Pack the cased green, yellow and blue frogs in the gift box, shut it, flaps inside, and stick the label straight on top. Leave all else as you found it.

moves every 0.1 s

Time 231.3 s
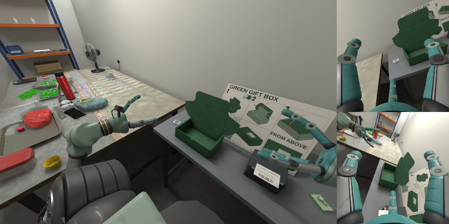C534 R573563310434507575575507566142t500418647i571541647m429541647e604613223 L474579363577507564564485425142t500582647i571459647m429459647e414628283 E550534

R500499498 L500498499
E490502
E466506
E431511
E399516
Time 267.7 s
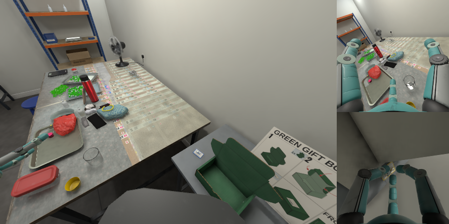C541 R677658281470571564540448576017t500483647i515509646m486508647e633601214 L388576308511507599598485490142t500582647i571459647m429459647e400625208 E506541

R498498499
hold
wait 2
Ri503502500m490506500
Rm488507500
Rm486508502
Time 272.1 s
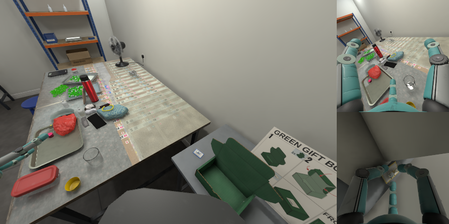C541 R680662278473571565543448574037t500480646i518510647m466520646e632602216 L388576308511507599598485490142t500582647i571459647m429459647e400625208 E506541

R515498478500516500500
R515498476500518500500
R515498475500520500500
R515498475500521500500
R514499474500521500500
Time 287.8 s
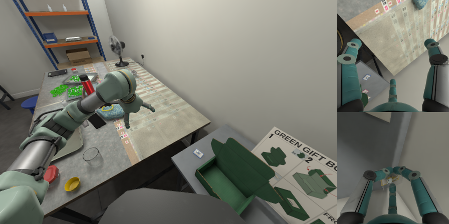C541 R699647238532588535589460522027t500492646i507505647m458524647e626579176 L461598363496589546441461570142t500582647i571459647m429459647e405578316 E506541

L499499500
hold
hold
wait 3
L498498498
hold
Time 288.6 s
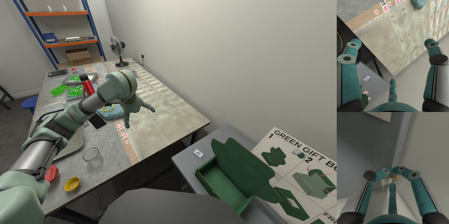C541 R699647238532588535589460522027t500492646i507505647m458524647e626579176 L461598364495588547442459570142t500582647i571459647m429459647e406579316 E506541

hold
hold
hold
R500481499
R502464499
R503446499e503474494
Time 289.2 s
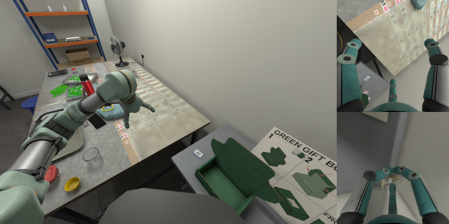C541 R700641238532588535589460522027t500492646i507505647m458524647e626576175 L461598363495588547442459570142t500582647i571459647m429459647e405578316 E506541

R502439499e504471495
R500435499e502471494
R497434499e502468494
R491434499e499468492
R485435499e497468491
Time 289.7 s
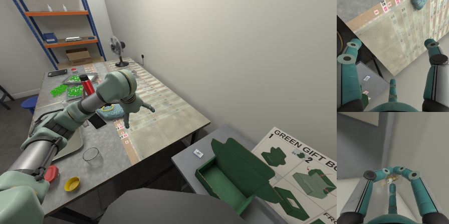C541 R699615238532588535589460522027t500492646i507505647m458524647e626564172 L461598363495588547442459570142t500582647i571459647m429459647e405578316 E506541

R479437500e494467489
R474439501e492468488
R466445506500501500500
R459453511500503500500
R452469518500506500500e490471491
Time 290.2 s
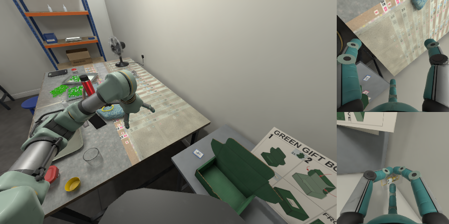C541 R687593240533588534589459520027t500492646i507505647m458524647e623551167 L461598363495588547442459570142t500582647i571459647m429459647e406579316 E506541

R447485525500508500500e494477496
R445499530500510500500e499480502
R444507532500510500500e504480508
R445511532500511500500e509481513
R448511531501510500500e513483518
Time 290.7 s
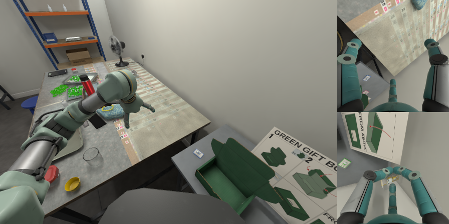C541 R665593252538588528591459508027t500492646i507505647m458524647e622541167 L461598363495588547442459570142t500582647i571459647m429459647e406578316 E506541

R457509525501509500500e514486519
R467506519501507500500e513490517
R480503510
hold
R496499501
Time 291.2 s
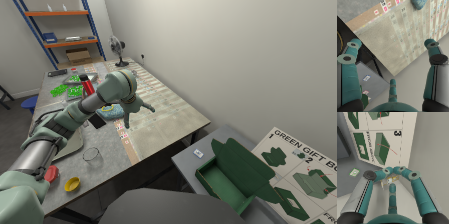C541 R655596258540588526591459500027t500492646i507505647m458524647e626537173 L461598363495588547442459570142t500582647i571459647m429459647e406578316 E506541

hold
hold
hold
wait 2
R498498498
hold
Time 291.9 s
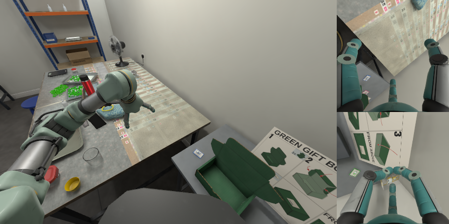C541 R655596258540588526591459500027t500492646i507505647m458524647e626537173 L461598363495588547442459570142t500582647i571459647m429459647e406578316 E506541

hold
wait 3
R499498500 B500500499
R500498502 B500501498
R500498503500499500500 B500501497
R500498505 B499502496
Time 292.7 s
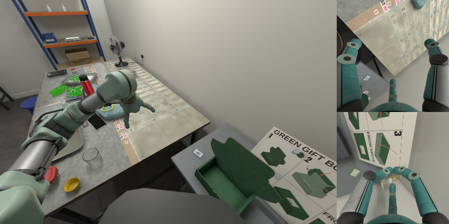C541 R655596259539588526591459500027t500492646i507505647m458524647e626537173 L461598363495588547442459570142t500582647i571459647m429459647e406578316 E506541

R499498506500498500500 B499502494
R499499508 B499503493
R500499510500498500500 B500503492
R500499512500498500500 B499503491
R501498513500497500500 B499504490
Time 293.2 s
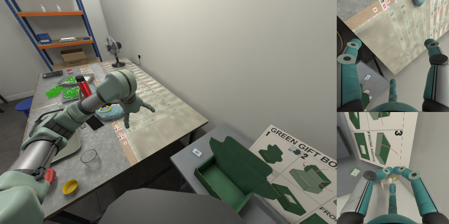C541 R655596263539588527591459503027t500492646i507505647m458524647e629537177 L461598363495588547442459570142t500582647i571459647m429459647e406578316 E506541

R501498514500497500500 B499504489
R500498515500497500500e511504515 B499504488
R500498518500497499500e513507518 B499505487
R500499519500496500500 B499506486
R500498521500496499500 B499506485
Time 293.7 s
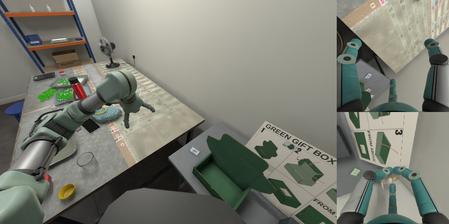C541 R656595270537588528591459507027t500492646i507505647m458524647e633538183 L461597363495588547442459570142t500582647i571459647m429459647e405578316 E506541

R499498522500496500500 B498506485
R500499523500496500500 B498506484
R500498524501496500500 B499506482
R499498525501495500500 B499507481
R499499527500495499500 B498507481
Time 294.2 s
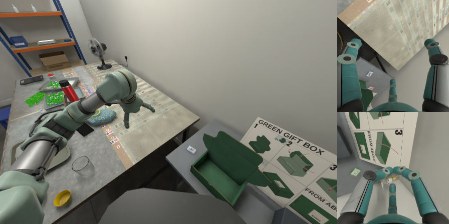C541 R656596280535588531591459512027t500492646i507505647m458524647e638540191 L461598363495588547442459570142t500582647i571459647m429459647e405578316 E506541

R498498528500495499500 B498508480
R498498529500495499500 B498508479
R497498530501494500500e512513530 B498508479
R496498531500494500500 B498508478
R496498532500494500500 B498509477
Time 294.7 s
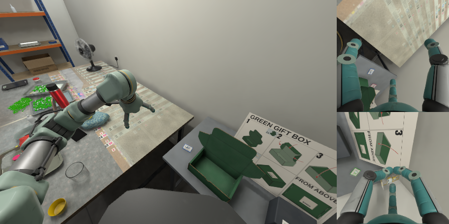C541 R655596292533588533589459519027t500492646i507505647m458524647e643544202 L461598363495588547442459570142t500582647i571459647m429459647e406578316 E506541

R496498533500494500500 B498509477
R494498533501494500500 B498509477
R494498534501494500500 B498509476
R493498534501494500500 B498509475
R493499535500493500500 B498509475
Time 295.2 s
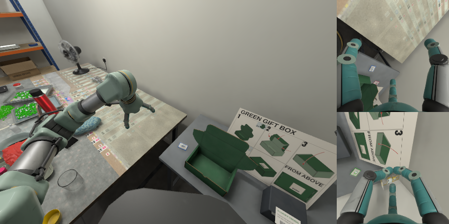C541 R654596306530588536587459527027t500492646i507505647m458524647e646548215 L461598363495588547442460570142t500582647i571459647m429459647e405579316 E506541

R492499535500493500500 B498510475
R491499536500493499500 B498510474
R489498536501493499500 B498510474
R489497536501493499500 B498510474
R489498536500493500500 B498510474
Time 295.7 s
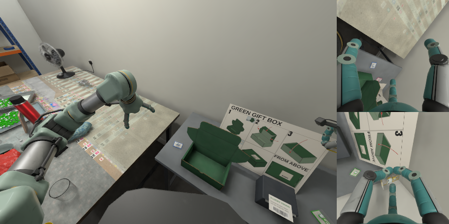C541 R650596321527588539584459535027t500492646i507505647m458524647e647553229 L461598363495588547442459570142t500582647i571459647m429459647e405578316 E506541

R488498536500493500500 B498509474
R487498536500493500500 B497509474
R487498535501494500500 B497510474
R486498534501494500500 L499498498 B498510474
R484497534501494499500 B498510474
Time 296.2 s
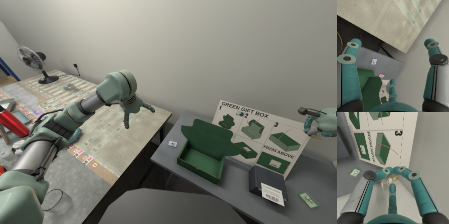C541 R645596336522588541581459543027t500492646i507505647m458524647e646558244 L461598363495588547442459570142t500582647i571459647m429459647e405578316 E506541

R484498535500493499500 B498510474
R484498535500493499500 B498510474
R484498533500493500500 B498510474
R483498532500493500500 B498510475
R482498531501493500500 B498509475
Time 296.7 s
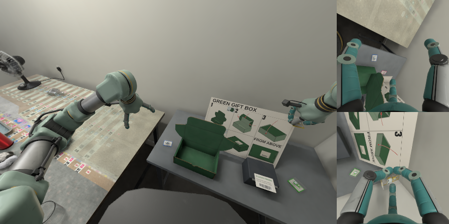C541 R639596350519588543576459551027t500492646i507505647m458524647e642561257 L461598363495588547442459570142t500582647i571459647m429459647e405578315 E506541

R482498531501494500500 B498509476
R482498530501494500500 B498509476
R482498529500494500500 B498509477
R481498528500494500500 B498508477
R481498527500494499500 B498508478
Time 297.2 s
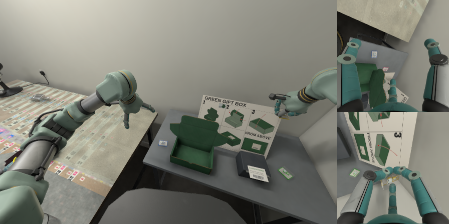C541 R632596363514588545571459557027t500492646i507505647m458524647e637563270 L461598363495588547442459570142t500582647i571459647m429459647e405578315 E506541

R482498526501494499500 B498508478
R482498525501495500500 B498508479
R482498524500495500500 B498508479
R482498523500495500500 B498508480
R482498521500495500500 B498507481
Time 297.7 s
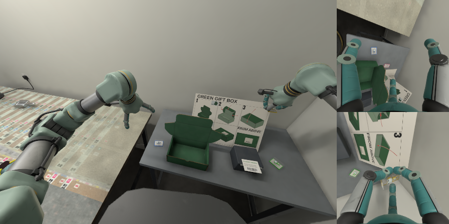C541 R625596374511588546566459563027t500492646i507505647m458524647e631563280 L461598363495588547442459570142t500582647i571459647m429459647e405578315 E506541

R482498520501495500500 B498507482
R484498519501495500500 B499506483
R484498518 B499506484
R485498517500496499500 B499506485
R485498515500496500500 B498506486
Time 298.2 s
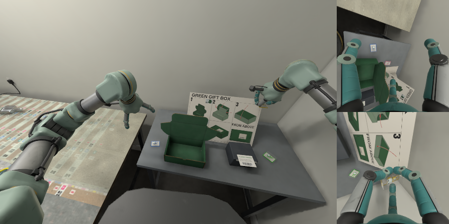C541 R618596382508588547562459567027t500492646i507505647m458524647e625563287 L461598362495588547442459570142t500582647i571459647m429459647e405578315 E506541

R485498513500496500500 B499505486
R486498512500497500500 B499504487
R488498512500497500500 B499504489
R490499511500497500500 B499504490
R490498509 B499504491
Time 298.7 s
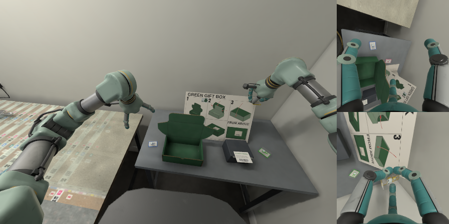C541 R613596388506588546559459570027t500492646i507505647m458524647e620563293 L461598362495588547442459570142t500582647i571459647m429459647e405578315 E506541

R490498508501498500500 B499503491
R491498506501498500500 B499503493
R494498505 B500502494
R494498504500498499500 B500502495
R495498503 B500501496
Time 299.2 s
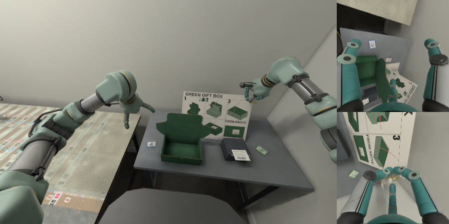C541 R610596391504588547557459571027t500492646i507505647m458524647e617563295 L461598362495588547442459570142t500582647i571459647m429459647e405578315 E506541

R496499502 B499501497
hold
hold
hold
hold
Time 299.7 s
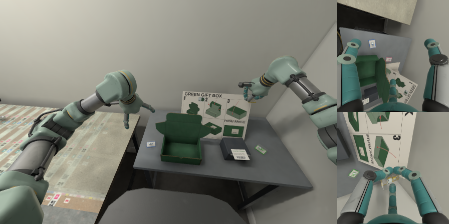C541 R609596392505588547556459572027t500492646i507505647m458524647e616563296 L461598362495588547442459570142t500582647i571459647m429459647e405578315 E506541

R486502487
R472506473
R459510460
R452512453
R449513451
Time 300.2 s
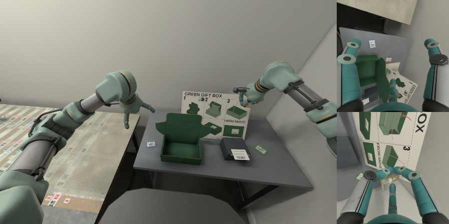C541 R599599382505588547556458571027t500492646i507505647m458524647e621566290 L461598362495588547442460570142t500582647i571459647m429459647e405578315 E506541

R446514451
R445516452
R444517454499501501500
R443517456
R442518459
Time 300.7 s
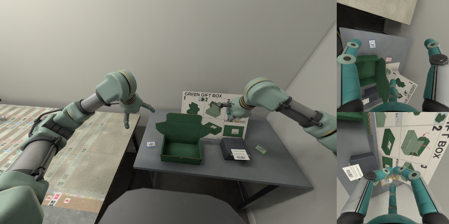C541 R577606363505588547557458571027t500492646i507505647m458524647e624569287 L461598363495588547442460570142t500582647i571459647m429459647e405578315 E506541

R439520463
R438522468
R436524474
R435526480
R434527486e451519533
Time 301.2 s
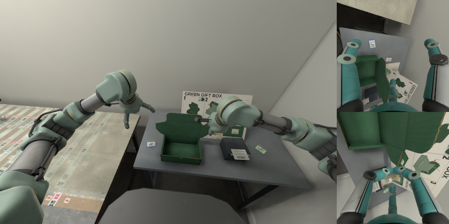C541 R552615351505588547557459571027t500492646i507505647m458524647e613572297 L461598363495588547442460570142t500582647i571459647m429459647e406578315 E506541

R434528491e447522531
R434530496e443524528
R435531499e441525524
R436531503500501500500e439526520
R437533506
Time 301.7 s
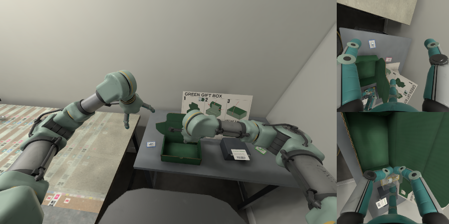C541 R528627349505588547557459571027t500492646i507505647m458524647e591581308 L461598362495588547442460570142t500582647i571459647m429459647e406578315 E506541

R440533509
R446534510500500501500
R460531509
R475526507
R489517504
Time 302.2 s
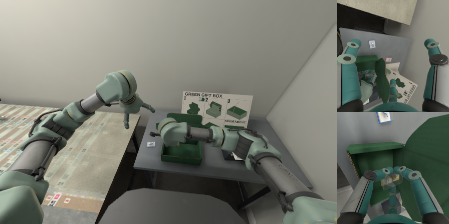C541 R505642353506589546558460571027t500492646i507505647m458524647e571591310 L462598362495588547442460570142t500582647i571459647m429459647e406578315 E506541

hold
hold
hold
hold
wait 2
R502498499
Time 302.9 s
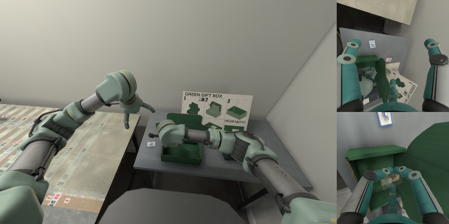C541 R504644354505588546558460571027t500492646i507505647m458524647e569593310 L462598362495588547442460570142t500582647i571459647m429459647e406578315 E506541

R503498499
hold
hold
hold
R501512501
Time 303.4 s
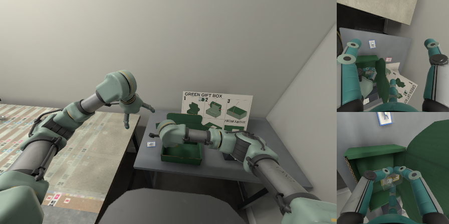C541 R504644354505588546558460571027t500492646i507505647m458524647e570593310 L462598362495588547442460570142t500582647i571459647m429459647e406578315 E506541

R501526505
R501539507
R501543508501500500500
R502539507
R501532504
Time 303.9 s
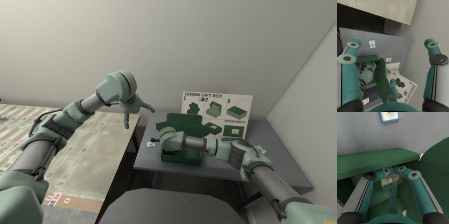C541 R505660357505588547558459571027t500492646i507505647m458524647e568600306 L462598362495588546442460570142t500582647i571459647m429459647e406578315 E506541

R501520502
hold
hold
hold
hold
Rt500499500i499499499m484509499
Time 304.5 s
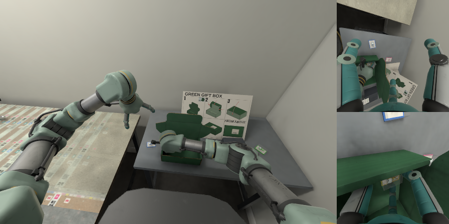C541 R505664358505588547558459571027t500492646i507505647m457524647e567603304 L462598362495588547442460570142t500582647i571459647m429459647e406578315 E506541

Ri499498499m479512498
Rt500499501m479512497
Ri500499499m494504499
Rt500501500m505498501
Ri499500500m508496502
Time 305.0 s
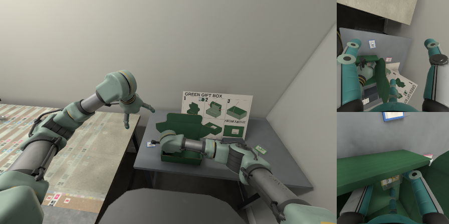C541 R505664358505588547558459571040t500491647i507504646m441533646e567603304 L462598362495588547442460570142t500582647i571459647m429459647e406578315 E506541

Rm507497501
Ri499500500
Rm502499500
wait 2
R501481494e504491505
R505464488500499499500e510484509
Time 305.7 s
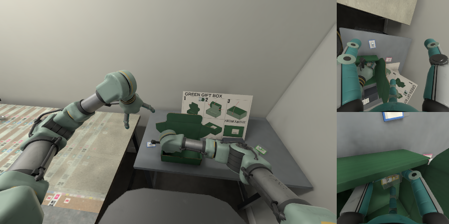C541 R505661357505588547558459571036t500492647i507504647m446531646e567602305 L462598362495588547442460570142t500582647i571459647m429459647e406578315 E506541

R519453482499495496500e525477509
R535456477498490492500e537475506
R549465477496482487500
R555474479495476482500
R561480482494471479500
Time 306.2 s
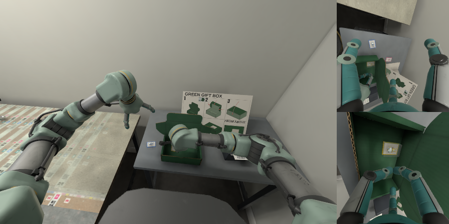C541 R520646349509589545536455582036t500492647i507504647m446531646e581592307 L462598362495588547442460570142t500582647i571459647m429459647e406578315 E506541

R565484483493469478500
R569485485492469479500
R571486486492470480500
R572487488492471480500
R572488489491471481500
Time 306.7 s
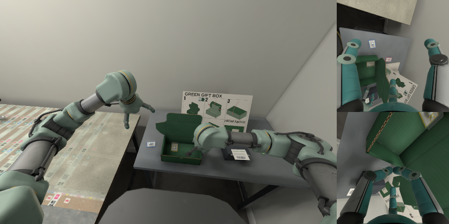C541 R545641345515589542490459591036t500492647i507504647m446531646e604582301 L461598362495588547442460570142t500582647i571459647m429459647e406578315 E506541

R572489492491471481500
R572490493490471481500
R573491495490471481500
R573492497489470482500
R573494499489470482500
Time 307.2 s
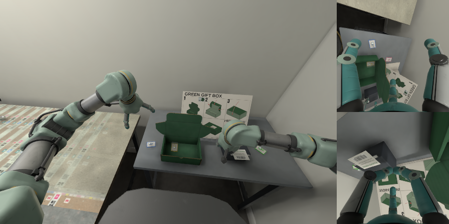C541 R578638343523590537441482579036t500492647i507504647m446531646e623574287 L461598363495588547442460570142t500582647i571459647m429459647e406578315 E506541

R572497501488469482500
R570499502487469482500
R567502504487468482500
R564505506486468482500
R562509507486468482500
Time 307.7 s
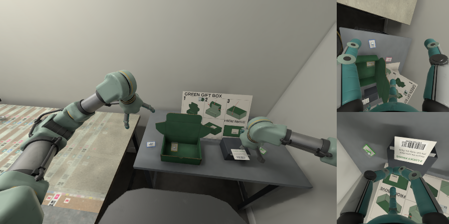C541 R606639345530590533412513546036t500492647i507504647m446531646e633570274 L461598363495588547442460570142t500582647i571459647m429459647e405578315 E506541

R559512508485469483500
R557515509485469483500
R554518509485470485500
R551519510487473486500
R543518508491481490500
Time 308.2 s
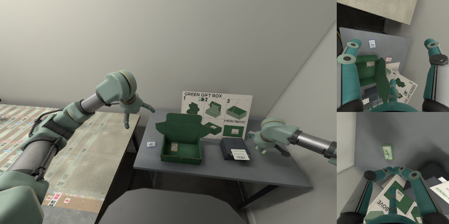C541 R629646349537589528407538503036t500492647i507504647m446531646e635571271 L461598363495588547442460570142t500582647i571459647m429459647e405578315 E506541

R533514507495489494500
R520508504
hold
R502499500
hold
hold
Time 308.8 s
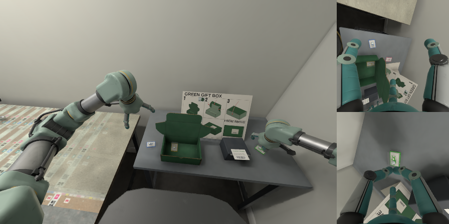C541 R636649350538588528409541496036t500492647i507504647m446531646e634572271 L461598363495588547442459570142t500582647i571459647m429459647e405578315 E506541

hold
hold
R497498499
hold
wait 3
Rm493504501
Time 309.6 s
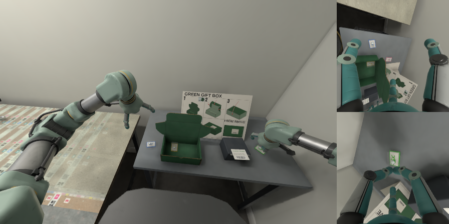C541 R636649350538588528409541496037t500492647i507504647m446531646e634572271 L461598363495588547442459570142t500582647i571459647m429459647e405578315 E506541

hold
Rm493504500
Rm493504500
hold
hold
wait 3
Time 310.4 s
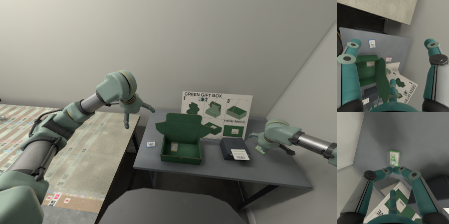C541 R636649350538588528409541496046t500492647i507504647m434538647e634572271 L461598363495588547442459570142t500582647i571459647m429459647e405578315 E506541

R515504492
R529512486
R535526485
R529536490
R518536497
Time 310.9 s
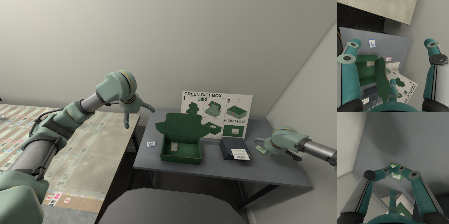C541 R646658347538588528409541496046t500492647i507504647m434538647e635575267 L461598363495588547442459570142t500582647i571459647m429459647e405578316 E506541

R510529501500499500500
R504517501
hold
R499501499500500500500
hold
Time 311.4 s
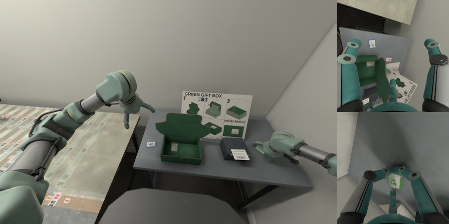C541 R648665347538588528409541495046t500492647i507504647m434538647e634579269 L461598363495588547442460570142t500582647i571459647m429459647e405578315 E506541

R499498499
hold
Rm506497500
hold
Rm506497500
Rm506496500
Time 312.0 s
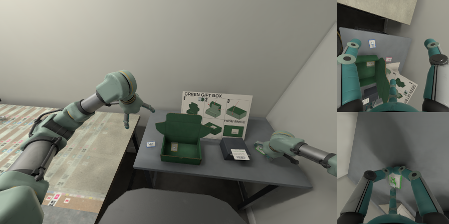C541 R648665347538588528409540495041t500492647i507504647m440535647e634579269 L461598363495588547442460570142t500582647i571459647m429459647e405578315 E506541

hold
hold
Rm504497499
Rm505497498
Rt500501499i499499499m506497498
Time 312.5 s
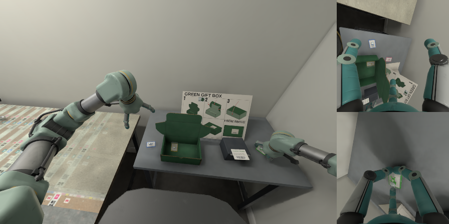C541 R648665347538588528409540495039t500491647i508504647m444532645e634579269 L461598363495588547442459570142t500582647i571459647m429459647e405578315 E506541

Ri498499499m507496499
Rt500503498i497499498m508496501
Ri496500498m508496503
hold
hold
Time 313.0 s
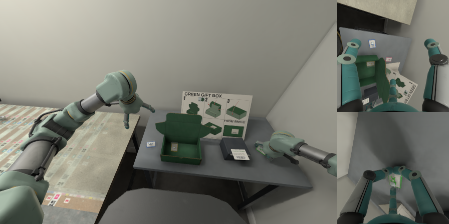C541 R648665347538588528409540495038t500492646i507504646m445533647e634579269 L461598363495588547442459570142t500582647i571459647m429459647e405578315 E506541

R495481499
R489465498500499500500e507482497
R476451497500495500500e510475494
R462450495499491501500
R450454495498487501500
